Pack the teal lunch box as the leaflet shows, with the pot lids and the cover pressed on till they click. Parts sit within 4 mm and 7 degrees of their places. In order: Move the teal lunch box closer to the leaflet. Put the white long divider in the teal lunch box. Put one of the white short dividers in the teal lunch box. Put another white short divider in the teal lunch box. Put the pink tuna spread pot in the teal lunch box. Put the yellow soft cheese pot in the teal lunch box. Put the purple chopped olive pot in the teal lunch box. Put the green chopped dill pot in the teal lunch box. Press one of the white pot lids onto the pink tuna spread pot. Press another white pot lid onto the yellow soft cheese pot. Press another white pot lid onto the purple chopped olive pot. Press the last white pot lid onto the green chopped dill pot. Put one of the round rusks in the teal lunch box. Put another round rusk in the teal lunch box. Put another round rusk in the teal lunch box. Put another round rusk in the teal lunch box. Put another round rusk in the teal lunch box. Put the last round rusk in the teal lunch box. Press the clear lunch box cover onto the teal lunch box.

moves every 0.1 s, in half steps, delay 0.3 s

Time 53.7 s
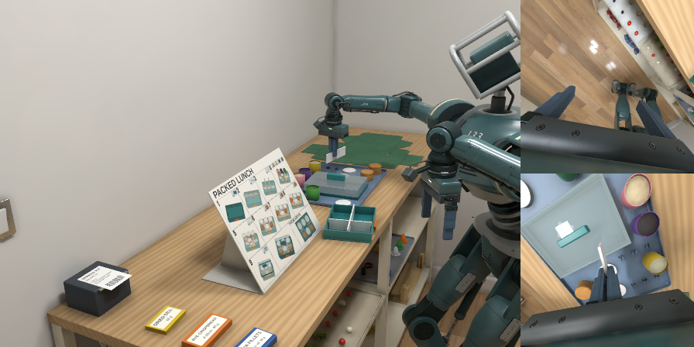C520 R566660740500600501425500566003e640614750 L598637527499600500489500599110e655605484

R497502396498538501500e457496488
R496500394498538501500e451498484
R498502394497538499500e444502481
R498500394500536500500e440500476
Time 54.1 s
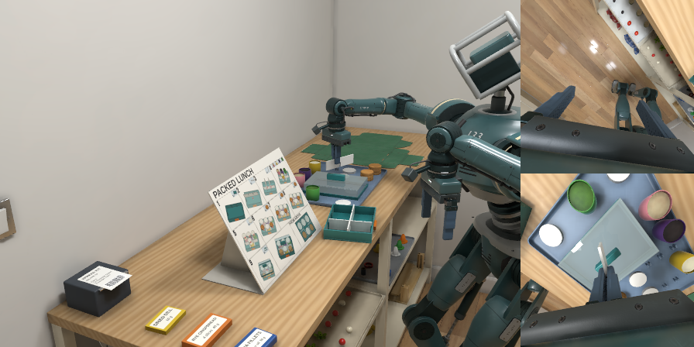C520 R566660718501600501446499584003e634614749 L598637527499600500489500599110e655605484

R499500396500536500500e436500471
R498500394498538501500e433500465
R498500394498538501500e431500460
R498498394498538501500e431500453
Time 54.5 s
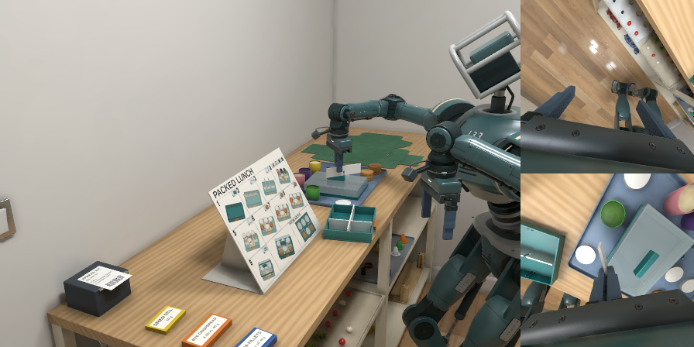C520 R566661698502600501467500595003e622614745 L598637527499600500489500599110e655605484

R499500396498538501500e431500447
R499500396497538499500e432498440
R500502397497536499500e435498437
R499518413498530501500e448504443
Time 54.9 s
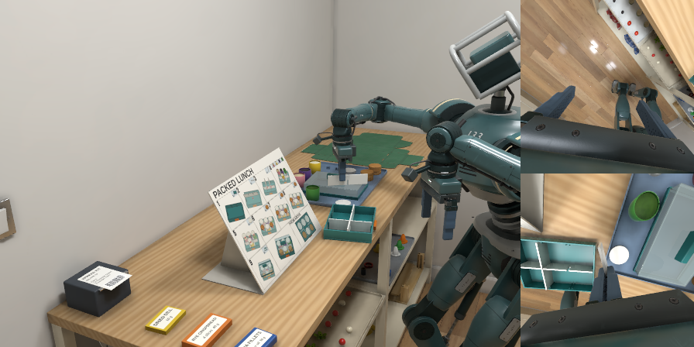C520 R566660672502600500498500600003e607614736 L598637527499600500489500599110e655605484

R499538434500524500500
R499550464500514500500
R499552487
R500534500498500501500
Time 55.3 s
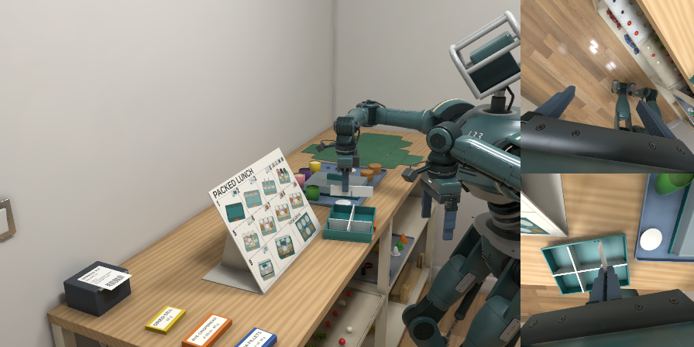C520 R566663652503600499522501597003e594614723 L598637527499600500489499599110e655605484

hold
hold
hold
hold
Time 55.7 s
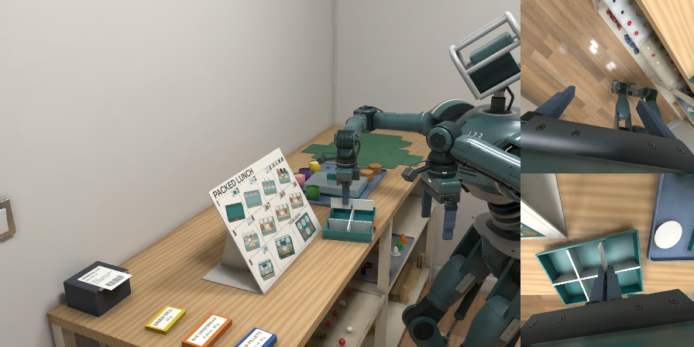C520 R566672649503600498526501596003e592618719 L598637527499600500489500599110e654605484

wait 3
R502512499499500498500
R502524499499500496500
R502524499500500494500
R502514499498500494500
R501506497499500498500
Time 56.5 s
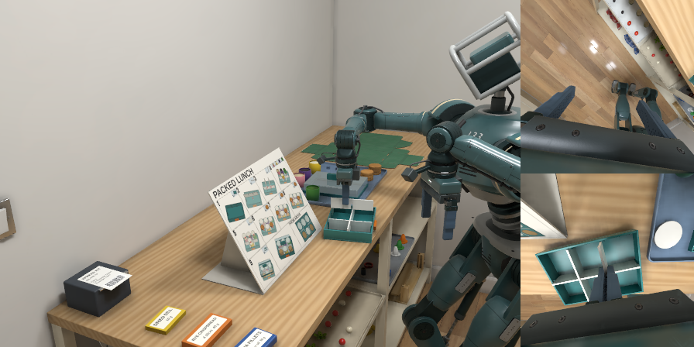C520 R566672649503600498526501596003e592619719 L598637527499600500489499599110e654605484

R498502501501500502500
R498502501502500506500
R500504500500500506500
R502504499502500506500
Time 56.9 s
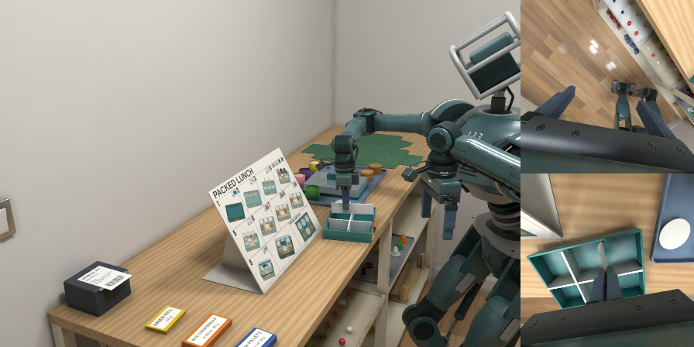C520 R566676649507600497526501596003e592620719 L598637527499600500489499599110e655605484

R502504499
R501504502
R501504504
R501502502
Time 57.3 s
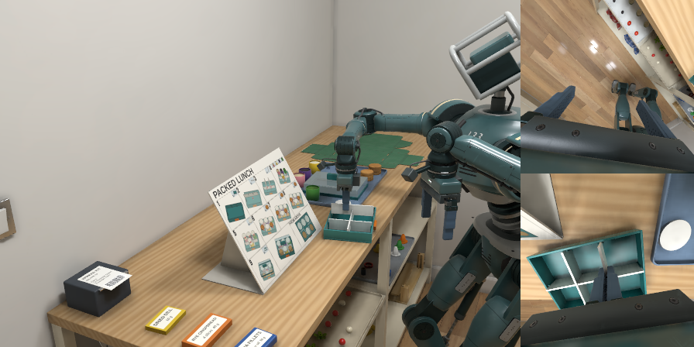C520 R566677649503600498526501596003e592621719 L598637527499600500489499599110e655605484

R499500498
R499500496
R498500494
R499504498
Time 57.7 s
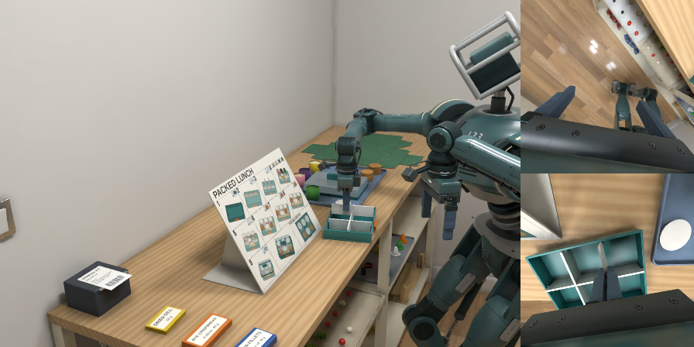C520 R566677649502600499526501596003e592621720 L598637527499600500489499599110e655605484

R501506502
hold
hold
hold
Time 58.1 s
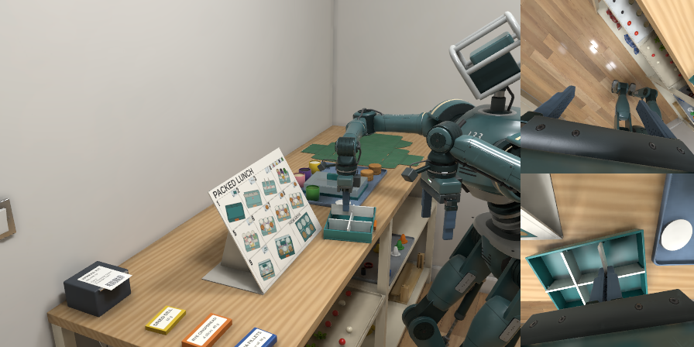C520 R566677649502600499526500596003e592621719 L598637527499600500489499599110e654605484

R499502498500500500508
R497504499
R497506499
R500506500
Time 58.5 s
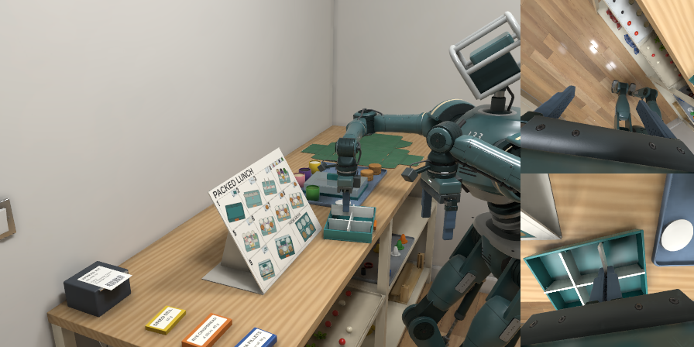C520 R566678649502600499526500596003e592621719 L598637527499600500489499599110e655605484

R501506502
R502506506
R501510504
R502516499
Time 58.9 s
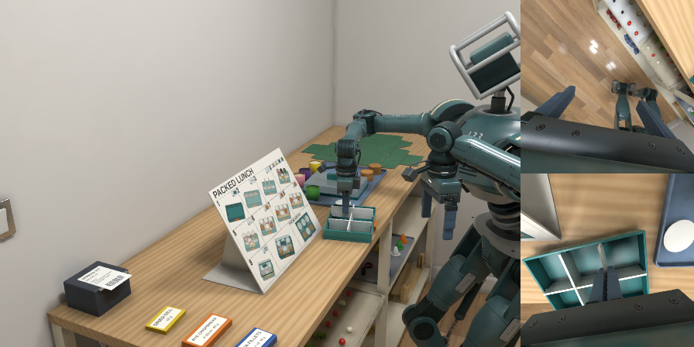C520 R566679649502600499526500596003e592622719 L598637527499600500489499599110e655605484

R501518497
R499516498
R500510500498500501500
hold
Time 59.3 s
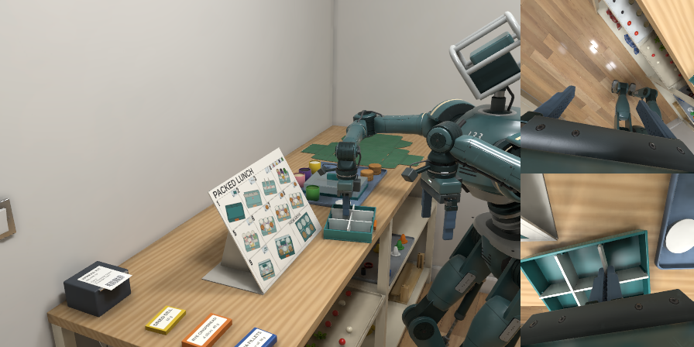C520 R566681649502600499526500596003e592623719 L598637527499600500489499599110e655605484

hold
R500504500500500500511
hold
hold
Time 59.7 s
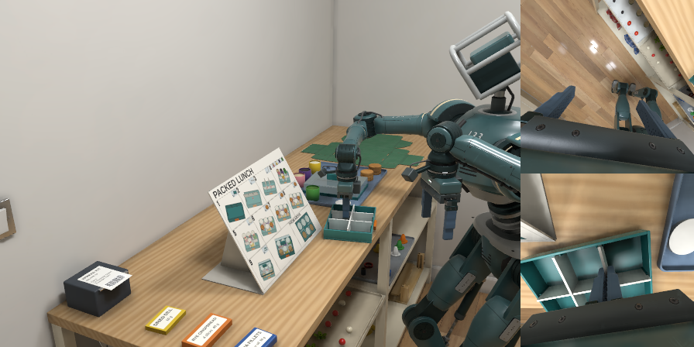C520 R566683649502600498526501596003e592623719 L598637527499600500489499599110e654605484

R500498500
R500494500
R500476500
R499456503
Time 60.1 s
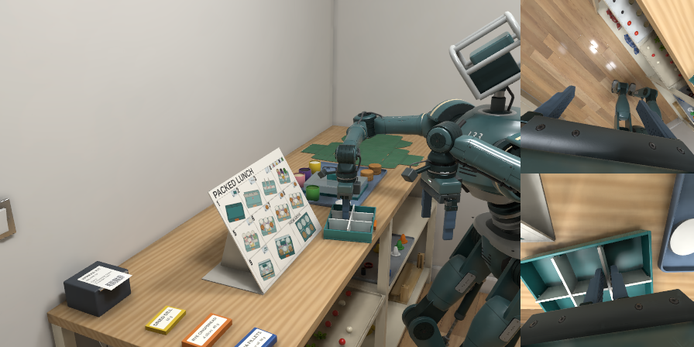C520 R566684649502600498526501596014e592624719 L598637527499600500489499599110e655606484

R491442523500496500500
R483442545502492499500
R473462570502486499500
R465486588500484500540
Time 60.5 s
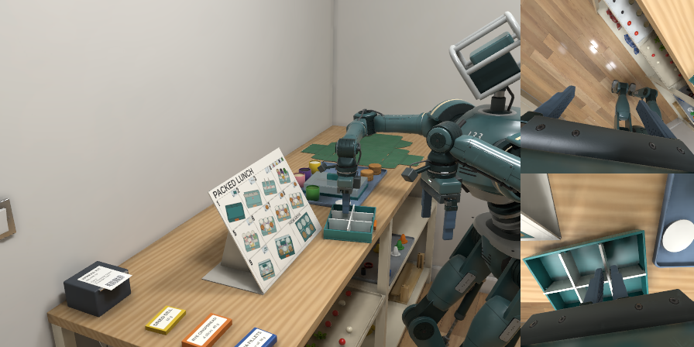C520 R566677650502600498526501597014e592622720 L598637527499600500489499599110e655605484

R462498598500482500540e543488546
R462498598502482499540
R462496598502482499532
R462498598502482499500
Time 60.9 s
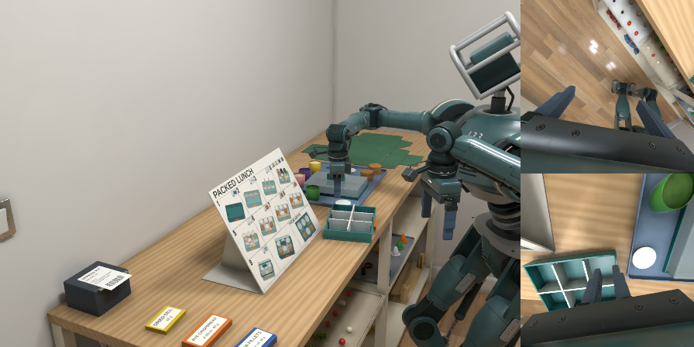C520 R559671666502600498516501599024e599618728 L598637527499600500489499599110e655605484

R462500598503482501500
R462498598501482502500
R462498598501482502500
R462498598500482500500
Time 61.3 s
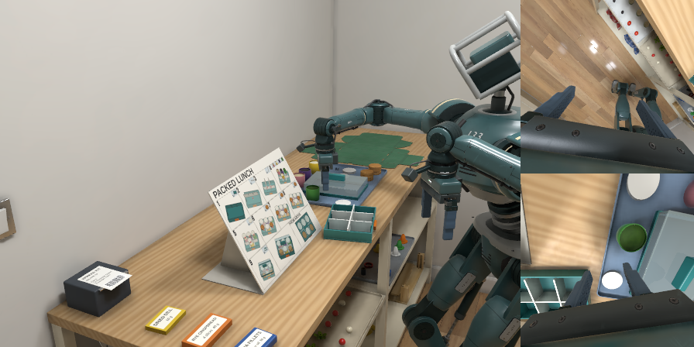C520 R551670687502600499502501600060e606616735 L598637527499600500489499599110e655605484

R463498595502482499500
R462498596503482501500
R461498594501482502500
R464498591501482502500
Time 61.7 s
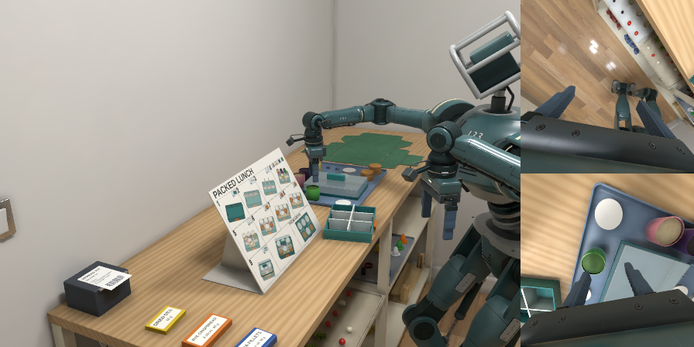C520 R544670705501600499491501600061e610616738 L598637527499600500489499599110e655605484

R471498575501484502500
R478498555501490502500
R487498528500494500500
hold
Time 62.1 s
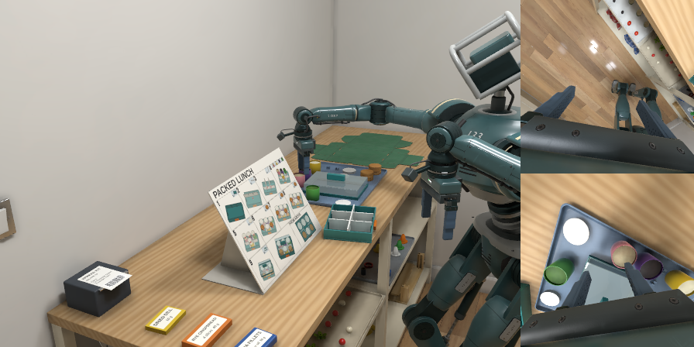C520 R535669728501600500476500597061e609616737 L598637527499600500489499599110e655605484

hold
R500500500
R499502503
R495516504
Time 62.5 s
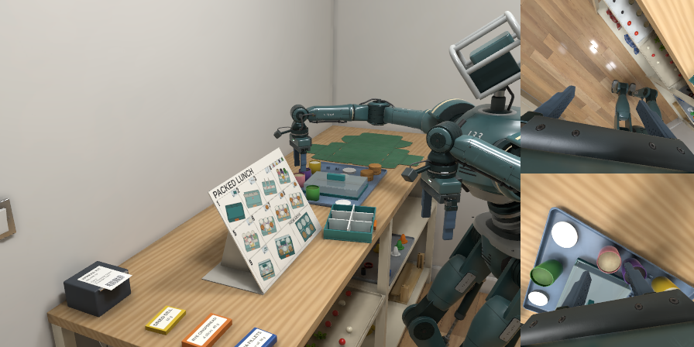C520 R532669733500600499472501596061e607616735 L598637527499600500489499599110e655605484

R491530505
R493534505
R498530501
R500524500
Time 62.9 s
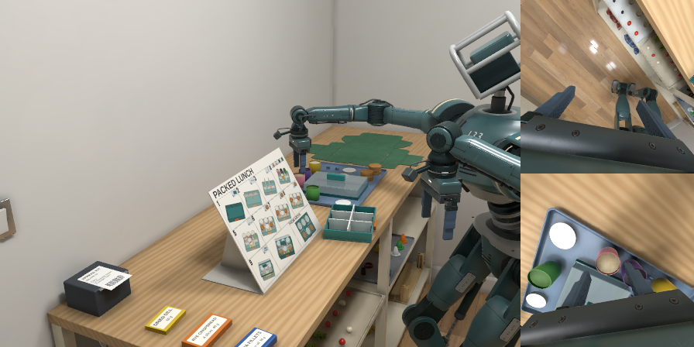C520 R532670734500600500472500596061e607617735 L598637527499600500489499599110e655605484

R500518500
R500512500
hold
hold
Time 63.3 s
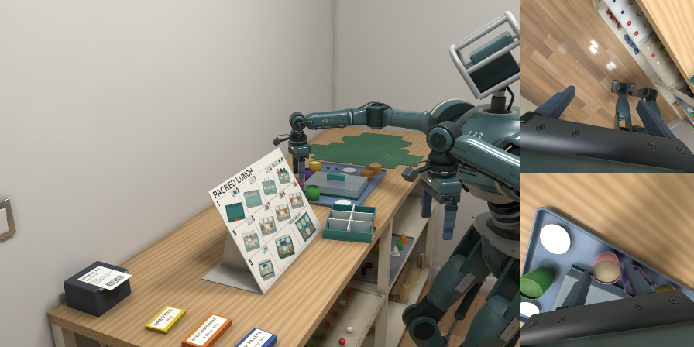C520 R531677734500600500473500596061e606619734 L598637527499600500489499599110e655605484

R500498500500500500484
hold
R500500500
hold
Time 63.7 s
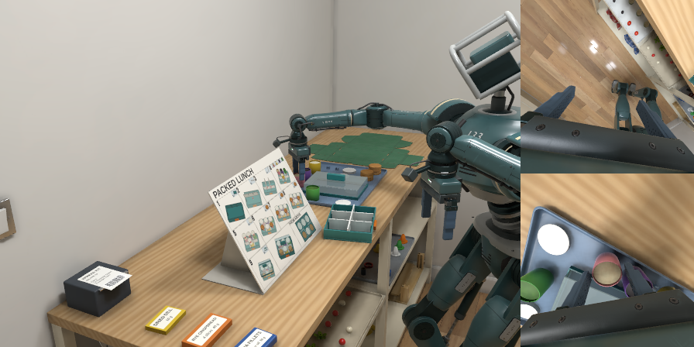C520 R531678734500600500473500596060e606619734 L598637527499600500489499599110e655605484

hold
R500500500500500500495
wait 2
R500484500
R500466500
R500446500
R502434495e501470504
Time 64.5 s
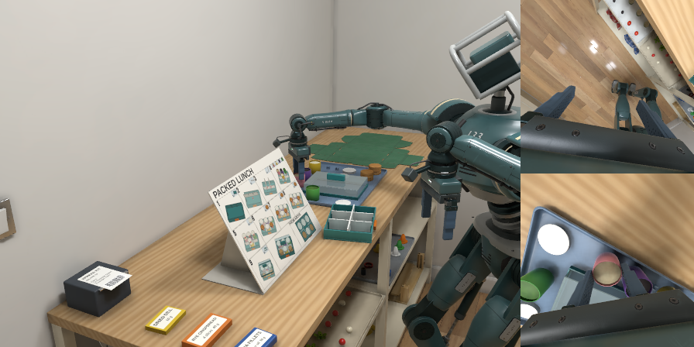C520 R531678734500600500473500596049e606619734 L598637527499600500489499599110e655605484

R512438465
R526452432500502500500
R535474412500504500500
R540492402500504500500
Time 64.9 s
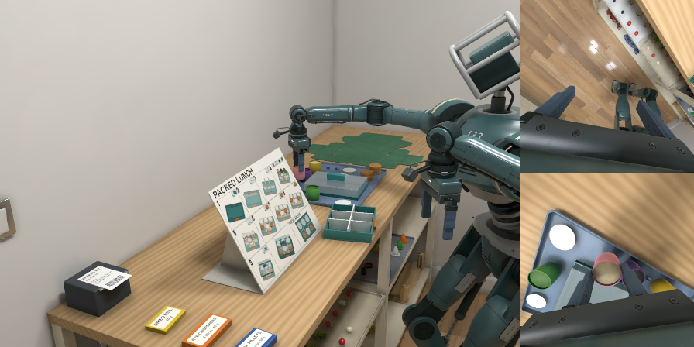C520 R531670734500600500472500596049e606615735 L598637527499600500489500599110e655605484

R539502395
R541502393500502500500
R541500394497504499500
R541500394497504499500
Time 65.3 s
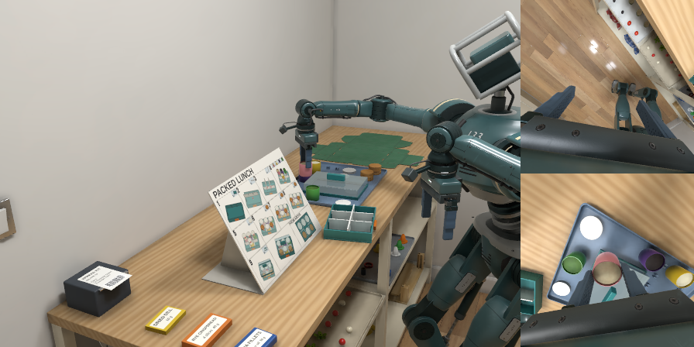C520 R537661719500600500474500597049e610613737 L598637527499600500489499599110e655605484

R539500393e477498483
R538500391498502501500e468496478
R535500390498504501500e463498469
R533500389e457500461
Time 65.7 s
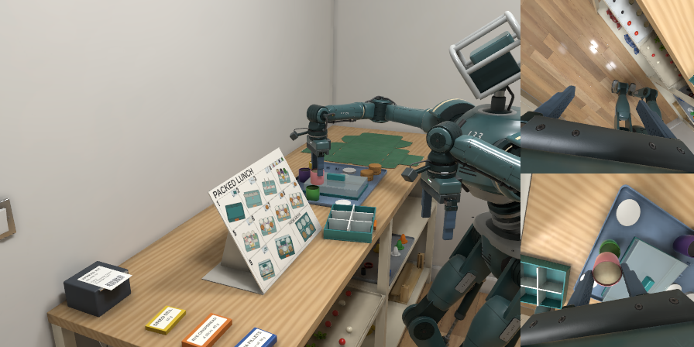C520 R546661697500600500476500597049e608614736 L598637527499600500489500599110e655605484

R526500389497502499500e449498451
R520500390e449494440
R511500387500504500500e443498430
R502500388500504500500e443500419
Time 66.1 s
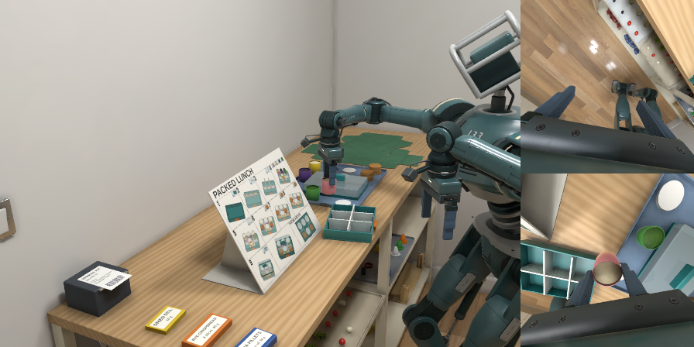C520 R555661671500600500478500598049e601614730 L598637527499600500489500599110e655605484

R493500387498504501500
R489500393
R487506411498502501500
R491512437
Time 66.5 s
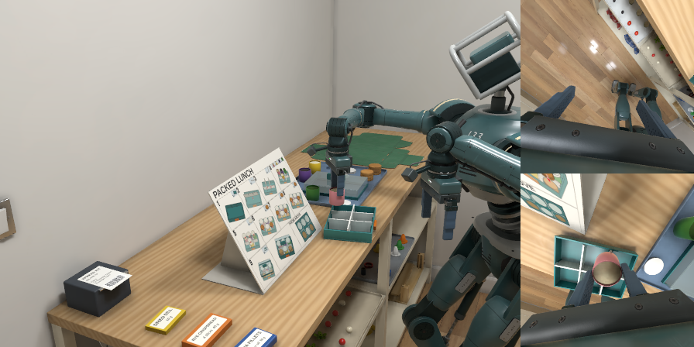C520 R558662650501600500481501598049e588613714 L598637527499600500489500599110e655605484

R496510467
hold
hold
hold
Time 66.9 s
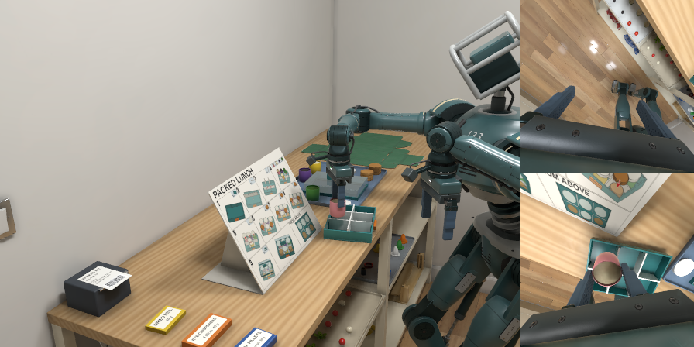C520 R556663628501600499483501598049e581614698 L598637527499600500489500599110e655605484

R498516501
R498534501502500499500
R500548500
R499550498
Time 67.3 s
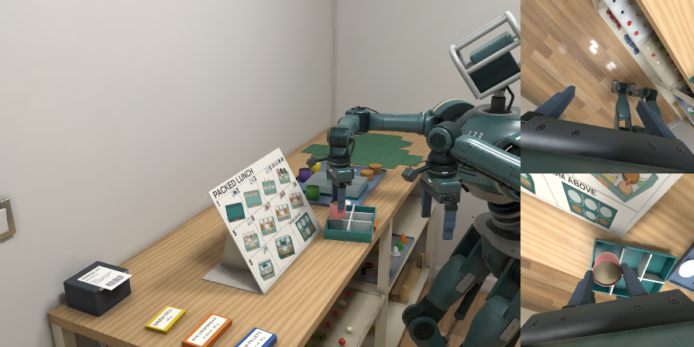C520 R556663626501600498482502598049e581614697 L598637527499600500489500599110e655605484

R500542500499500498500
R500528500
R500520500
R500518500
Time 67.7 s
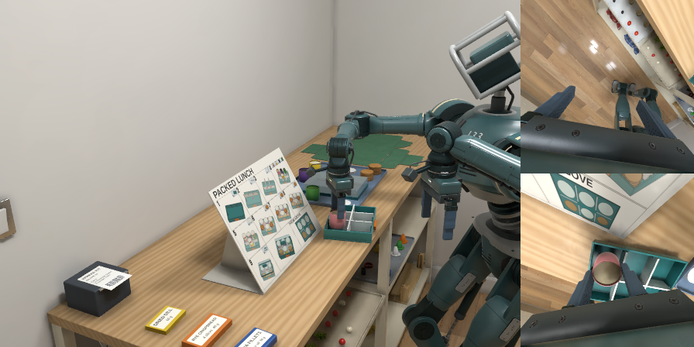C520 R555672626501600499483501598049e581618697 L598637527499600500489499599110e655605484

hold
hold
hold
R500500500500500500511
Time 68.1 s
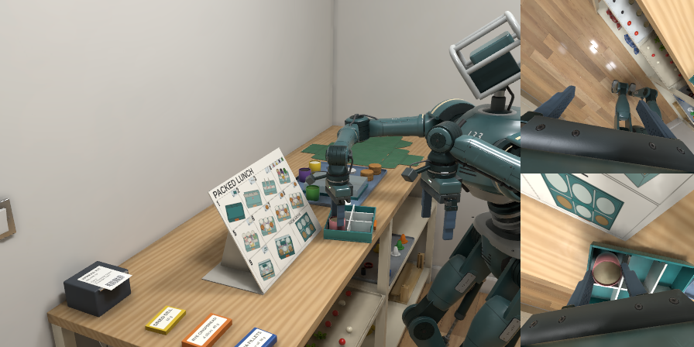C520 R555678626502600499483501598049e581621697 L598637527499600500489499599110e655605484

hold
hold
hold
R500494500
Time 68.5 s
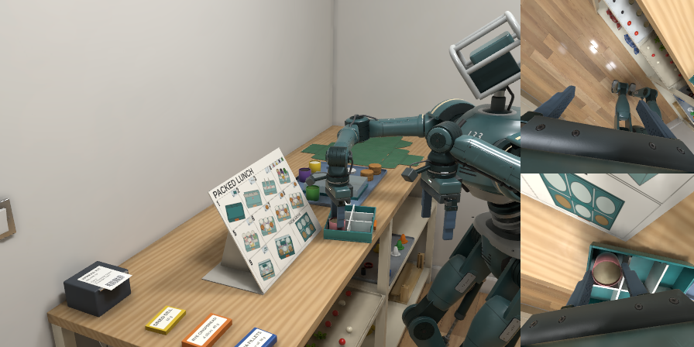C520 R555678626502600499483501598055e581621697 L598637527499600500489499599110e655605484

R500482500
R503462507
R507442523
R513446551
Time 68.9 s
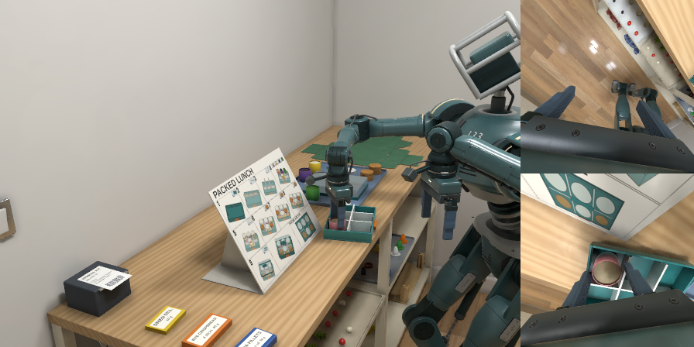C520 R555677626502600499483501598060e581621697 L598637527499600500489499599110e655605484

R518472581
R523494600
R525500604
R523500605502500499500
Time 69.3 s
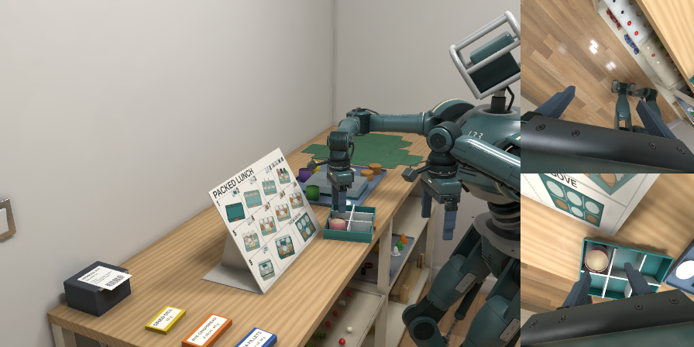C520 R557667634502600499482501598060e582616702 L598637527499600501489499599110e655605484

R518500604e564494583
R514500606e566494573
R509500608e571496569
R503500608e570496559
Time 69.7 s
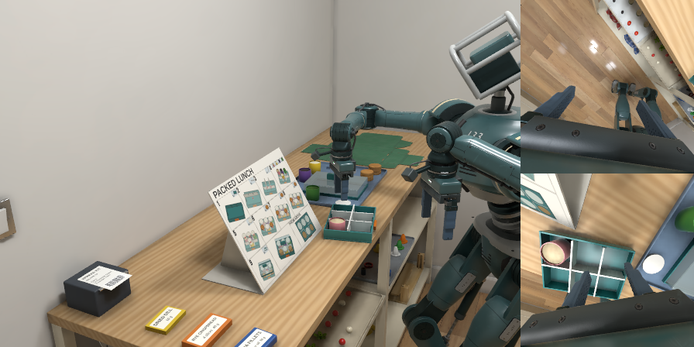C520 R562667656501600499483501598060e593616721 L598637527499600501489499599110e655605484

R497500606
R495500605
R492502608
R487500607503500501500
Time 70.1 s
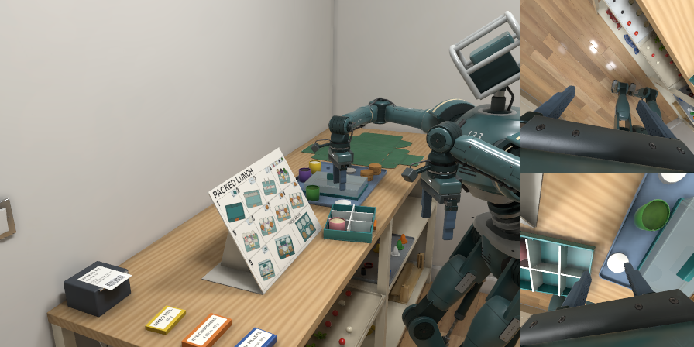C520 R564667679501600499483501598060e608615736 L598637527499600501489499599110e655605484

R485500606
R485500606
R485500606
R484500604
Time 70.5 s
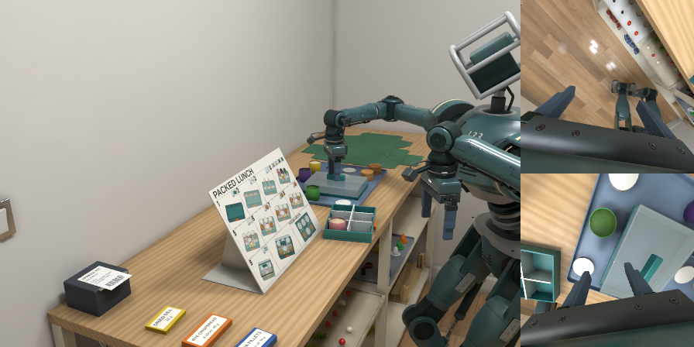C520 R562667699501600499483501598060e621615744 L598637527499600500489499599110e655605484

R484500604
R484500604
R485500606
R486500604
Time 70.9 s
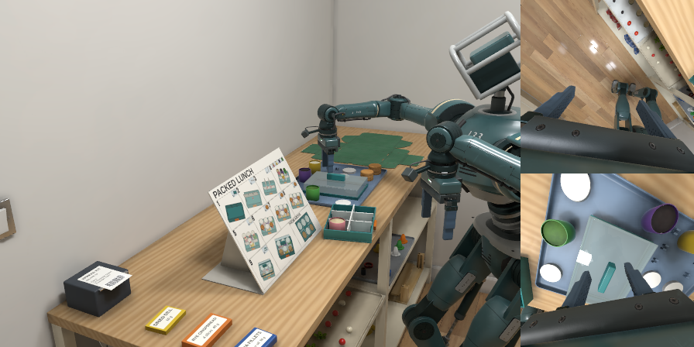C520 R558667722500600499482501598060e628615747 L598637527499600500489499599110e655605484

R486500604502500499500
R483502603e475494490 Le502500499
R483502603500500500500
R485502589
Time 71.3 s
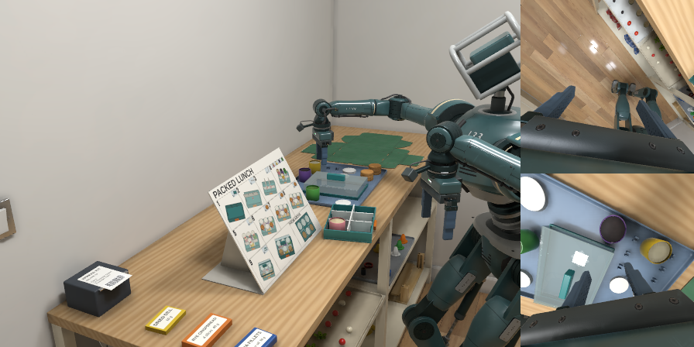C520 R555667748500600500483500598060e629615747 L598637527499600500489499599110e655605484

R490510568
R493512543
hold
hold
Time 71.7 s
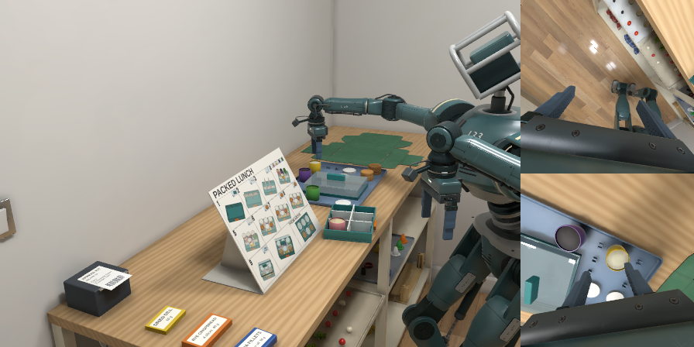C520 R551667768500600499483501598060e623615745 L598637527499600500489499599110e655605484

hold
hold
R496522501
R496542501
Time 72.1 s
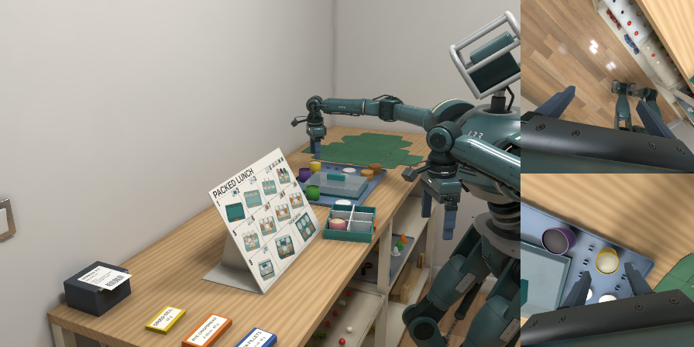C520 R551669772500600500483500598060e620615743 L598637527499600500489499599110e655605484

R498548501
R500538500
R500520500
R498506501500500500500
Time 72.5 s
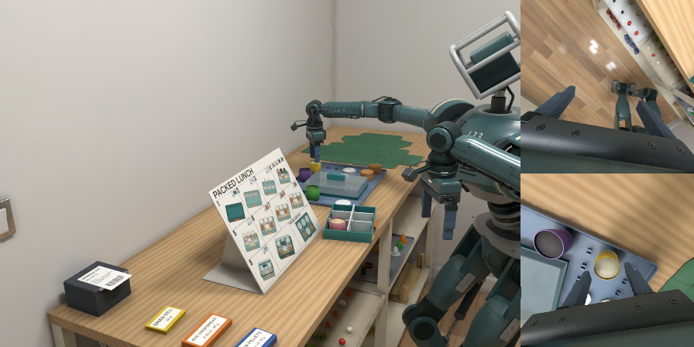C520 R550673772500600500483500598060e619616743 L598637527499600500489499599110e655605484

hold
R499500498500500500485
hold
hold
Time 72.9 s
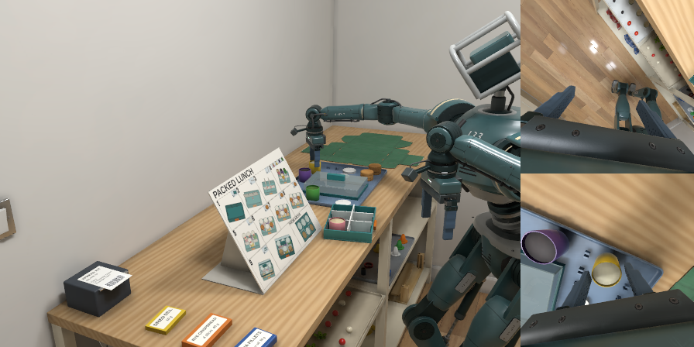C520 R550678772500600500483500598060e619618743 L598637527499600500489499599110e655605484

hold
hold
R500500500500500500495
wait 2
R500488500
R500472500
R500444500
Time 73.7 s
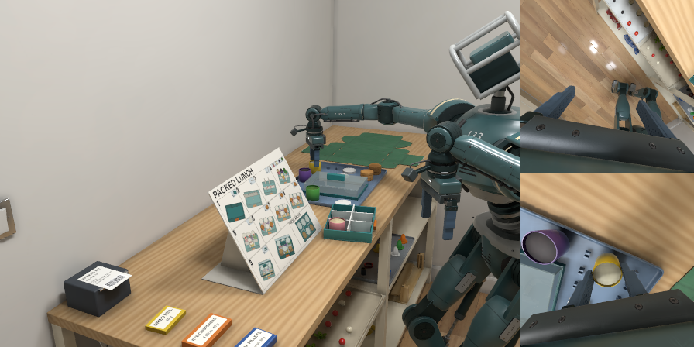C520 R550678772500600500483500598049e619618743 L598637527499600500489499599110e655605484

R501420497
R504414477
R509426452
R515458426
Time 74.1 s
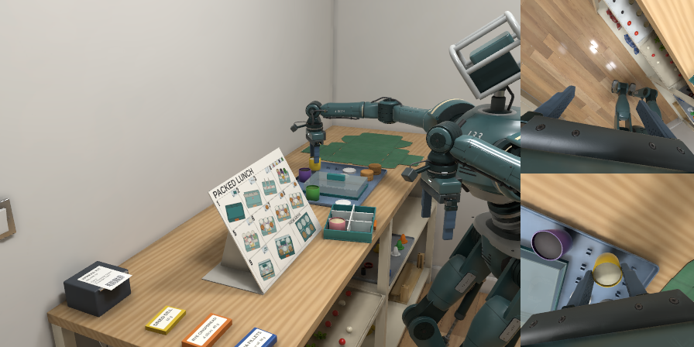C520 R550674772500600500483500598049e619616743 L598637527499600500489500599110e655605484

R519486405
R520500394
R521502392
R521502392
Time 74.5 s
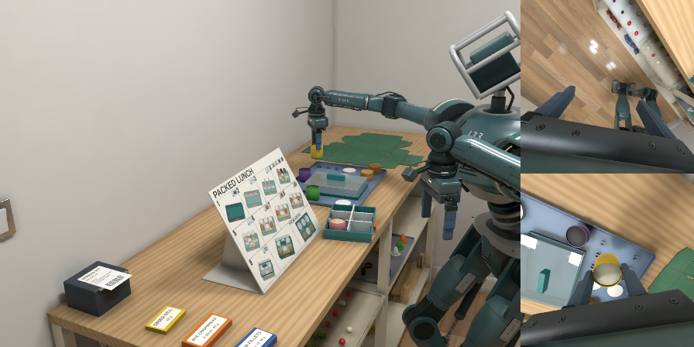C520 R552657763500600501482499598049e624613745 L598637527499600500489499599110e655605484

R520502394
R519500392498500501500
R520502390
R519502392e485494495 Le500502500
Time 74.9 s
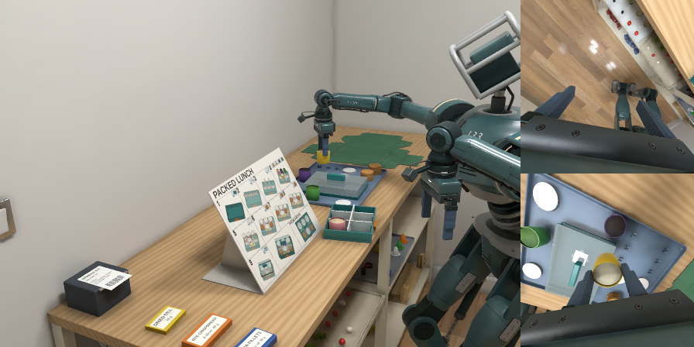C520 R557657740500600501482499598049e630613748 L598637527499600500489500599110e655605484

R519500392e475492490
R519498392e470494488
R521502392
R519500392498500501500
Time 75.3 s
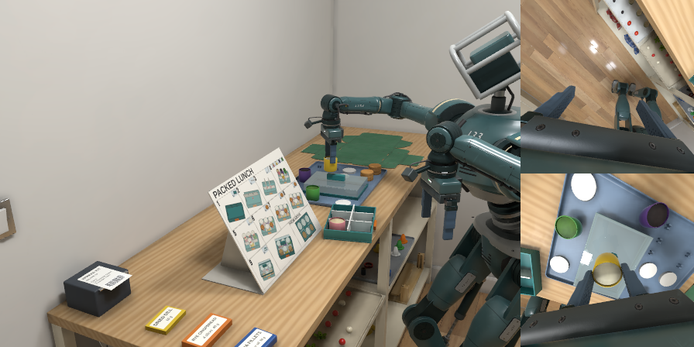C520 R561657720500600500482500598049e629613747 L598637527499600500489500599110e654605484

R520500394
R521500392
R521500392
R519500392e436490456
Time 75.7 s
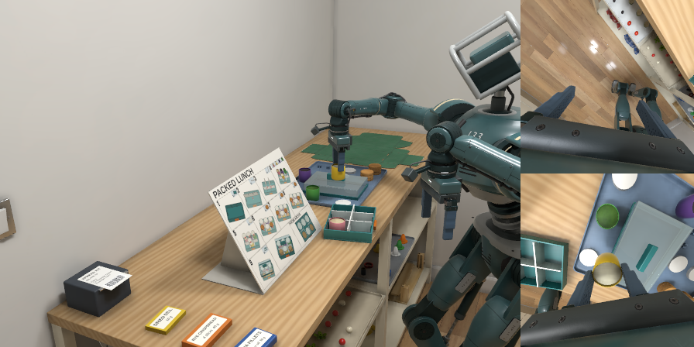C520 R566657694500600500483500598049e620612744 L598637527499600500489500599110e654606484

R520500394498500501500
R521498392
R521500392
R522502393
